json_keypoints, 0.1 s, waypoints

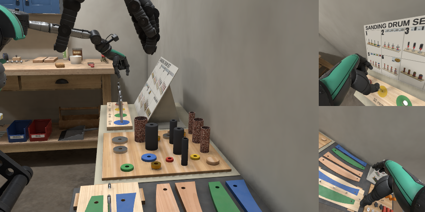R 417 -384 414, 0 0 -100, 100 0 0, 96, tips 15 -12 123, 21 106 124, 4 106 125, -13 107 122, -28 104 102. L 441 673 189, 23 -13 -97, -65 -76 -5, 30, tips 15 -16 124, 15 -77 125, 6 -44 74, -10 -40 66, -22 -39 60. Base. Camera 439 -808 445, 12 95 -27, 99 -12 1
{"right": {"points": [416.8, -384.2, 534.2, 358.7, -384.4, 414.2, 474.7, -384.3, 414.1], "thumb": [15.0, -12.0, 123.1], "index": [21.1, 105.6, 124.2], "middle": [4.0, 106.2, 125.3], "ring": [-12.5, 106.7, 121.6], "little": [-28.1, 104.4, 102.2]}, "left": {"points": [413.8, 688.5, 304.9, 424.9, 653.8, 187.9, 457.1, 691.7, 190.3], "thumb": [14.7, -15.6, 124.4], "index": [14.8, -77.3, 125.3], "middle": [6.2, -43.5, 74.3], "ring": [-9.8, -40.4, 66.0], "little": [-21.7, -38.6, 59.7]}, "base": [0.0, 0.0, 0.000]}

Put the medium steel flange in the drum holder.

{"right": {"points": [417.0, -384.1, 534.3, 358.9, -384.1, 414.4, 474.9, -384.1, 414.3], "thumb": [14.9, -11.9, 123.1]}, "left": {"points": [441.3, 621.5, 292.9, 443.1, 586.8, 175.4, 483.1, 616.3, 177.8], "thumb": [14.7, -15.2, 124.4], "index": [14.8, -76.6, 125.3], "middle": [6.3, -43.5, 74.4], "ring": [-9.8, -40.5, 66.2], "little": [-21.4, -38.6, 59.1]}, "base": [-0.3, -0.5, 0.000]}
